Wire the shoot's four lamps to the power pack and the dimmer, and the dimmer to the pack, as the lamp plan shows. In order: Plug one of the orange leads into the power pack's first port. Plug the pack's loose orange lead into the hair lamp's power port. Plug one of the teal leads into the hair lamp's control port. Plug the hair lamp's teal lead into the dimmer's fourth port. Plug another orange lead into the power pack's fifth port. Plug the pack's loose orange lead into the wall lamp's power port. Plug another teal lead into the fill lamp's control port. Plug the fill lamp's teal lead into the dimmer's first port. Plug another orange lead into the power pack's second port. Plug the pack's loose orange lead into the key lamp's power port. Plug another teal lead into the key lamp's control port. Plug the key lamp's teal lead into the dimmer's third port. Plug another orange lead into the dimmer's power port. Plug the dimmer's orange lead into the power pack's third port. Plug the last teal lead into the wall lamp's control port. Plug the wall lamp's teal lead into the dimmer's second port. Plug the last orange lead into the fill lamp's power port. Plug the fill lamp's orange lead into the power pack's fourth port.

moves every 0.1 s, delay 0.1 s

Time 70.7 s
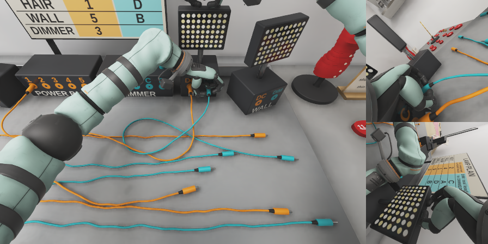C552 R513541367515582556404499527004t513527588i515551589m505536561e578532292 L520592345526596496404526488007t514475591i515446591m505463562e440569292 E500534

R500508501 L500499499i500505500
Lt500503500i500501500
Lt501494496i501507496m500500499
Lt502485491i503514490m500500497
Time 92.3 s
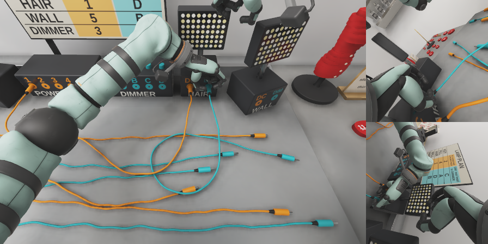C552 R529541345519586548415490551012t514522590i514557592m505536563e598530282 L520584343526597500403526501008t515476590i515446592m506464562e439565292 E500534

R539521460494520507500t501503499i501497499 L496484485504498503500
R541521462493521508500t501500500i500501500 L490484491508495505500
R543522464493522508500m500500501 L486487501511493506500
R544523465494522508500t500499501 L484491510513493507500
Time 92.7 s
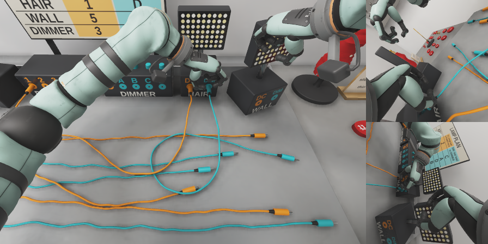C552 R547551327520591535436486575009t515524590i515555591m506536562e616529265 L517578338520597511402521497008t515476590i515446592m506464562e432563292 E500534

R545523466494523508500 L483492514513493508500
R545523467494523508500 L483493514513492508500
R545523468494523508500 L483493515514492508500
R546523469493523509500 L483493515514492508500
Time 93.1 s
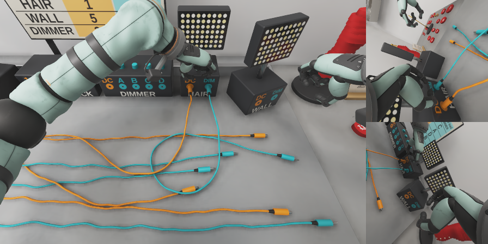C552 R567562312518596521467486593010t515523591i515556591m506536563e627526242 L509575346506595532401510489008t515476590i515446592m506464562e427559293 E500534

R548524473493524509500 L484494514513493507500
R549525477494525509500 L486495512511494506500
R549525482494525509500e495490469 L488496511509494506500
R546524486494524508500 L490496509508495505500
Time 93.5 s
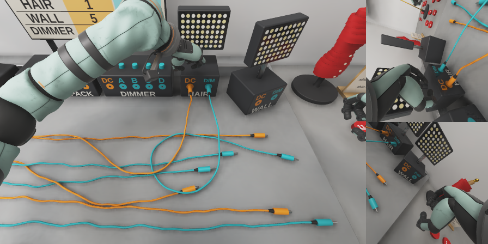C552 R588574301508599507505492600010t515523591i515556591m506536563e628517218 L503573353493587548402503480008t515476590i515446592m506464562e424557293 E500534

R537519491495519506500 L492496506507497504500
R526512494497513504500 L494496504505498502500
R513505496498507502500 L496497502502498501500
hold
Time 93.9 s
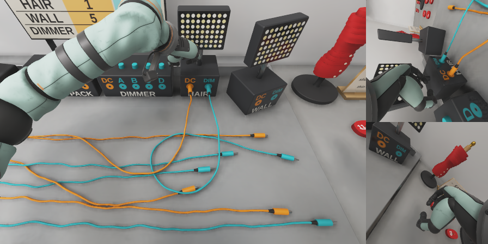C552 R602581297500600500530500595010t515523591i515556591m506536563e626514210 L499571356486582555403500475008t515476590i515446592m506464562e423556292 E500534

hold
hold
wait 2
R499498500
hold
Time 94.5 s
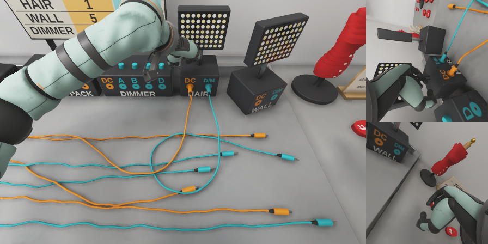C552 R603582297500600499531501595010t515523591i515556591m506536563e626514210 L499571356485582555403500475008t515476590i515446592m506464562e423556293 E500534

hold
hold
B500504500
B500516500
B500531499
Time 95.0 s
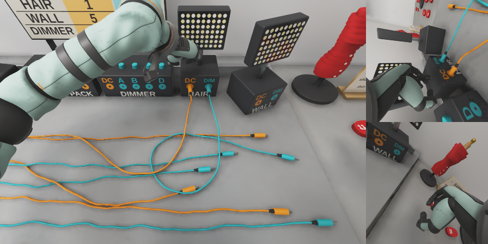C552 R602582298500600499531501595010t515523591i515556591m506536563e626514211 L499571356485582555403499475008t515476590i515446592m506464562e422556292 E500534

B500543499
R493496499 B499551500
B499553500
B500548499
